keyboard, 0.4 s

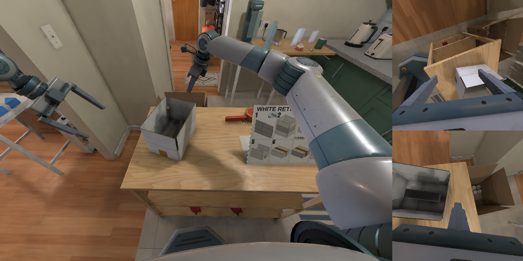R -36 409 662, -32 93 18, 34 -7 94, 0. L -415 387 398, 39 90 17, 13 -24 96, 128. Base. Head -8 48. Camera 645, 0 75 67, 100 0 0

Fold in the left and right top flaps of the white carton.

R> a49 s6 q4 B 0 -1 -3.7
